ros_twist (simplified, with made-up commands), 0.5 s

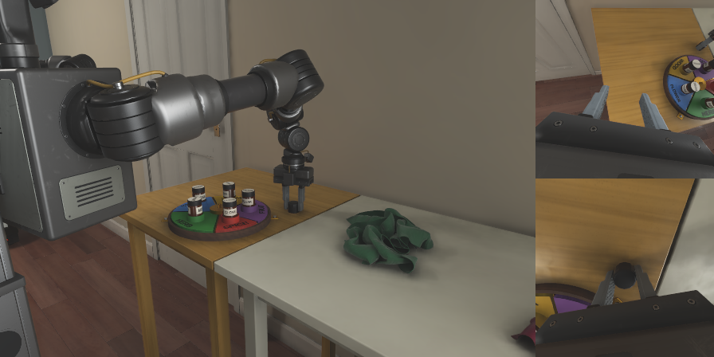R 626 -257 838, 0 0 -100, 14 -99 0, 35. L 529 253 1026, 53 -37 -77, -57 -82 0, 55. Camera -319 -765 1237, 81 51 -28, 53 -85 -2

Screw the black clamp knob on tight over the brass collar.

right_twist: {linear: {x: -0.003, y: 0.005, z: 0.104}, angular: {x: 0.00, y: 0.00, z: 0.09}}
right_gripper: {position: 0.028}
left_twist: {linear: {x: 0.000, y: 0.000, z: 0.000}, angular: {x: 0.00, y: 0.00, z: 0.00}}
left_gripper: {position: 0.055}
